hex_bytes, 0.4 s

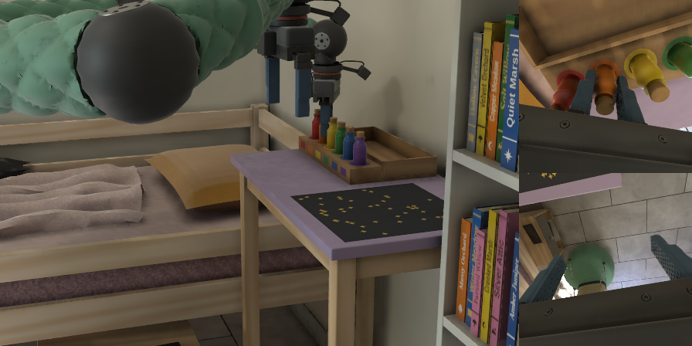R 41 233 1231, 0 100 0, 35 0 -94, 110. L 151 404 1785, 0 100 0, -23 0 -97, 26. Base. Camera 1249, 0 27 96, 100 1 0

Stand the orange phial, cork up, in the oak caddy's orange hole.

8008008008008008005D1807806811800800800AB5800800800
